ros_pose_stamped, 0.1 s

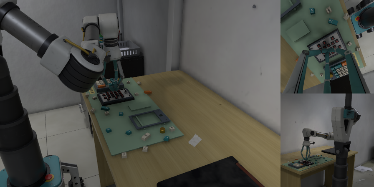R 457 -37 56, 1 0 -100, -51 86 -1, 1, tips 0 -5 200, 6 4 200, -7 4 199. Base. Camera 222 -960 528, 32 82 -47, 93 -37 -2
pose: {position: {x: 0.4575, y: -0.0369, z: 0.0562}, orientation: {x: -0.267, y: 0.964, z: -0.003, w: 0.003}}
gripper: {position: 0.0006}
thumb: {thumb_x: 0.0000, thumb_y: -0.0051, thumb_z: 0.2000}
index: {index_x: 0.0058, index_y: 0.0037, index_z: 0.1999}
middle: {middle_x: -0.0070, middle_y: 0.0041, middle_z: 0.1993}
base: {forward: 0.0000, left: 0.0000, turn_left: 0.000}

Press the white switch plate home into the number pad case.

pose: {position: {x: 0.4572, y: -0.0367, z: 0.0558}, orientation: {x: -0.267, y: 0.964, z: -0.002, w: 0.003}}
thumb: {thumb_x: 0.0000, thumb_y: -0.0028, thumb_z: 0.1996}
index: {index_x: 0.0031, index_y: 0.0014, index_z: 0.1994}
middle: {middle_x: -0.0024, middle_y: 0.0015, middle_z: 0.1995}
base: {forward: -0.0001, left: -0.0001, turn_left: 0.000}
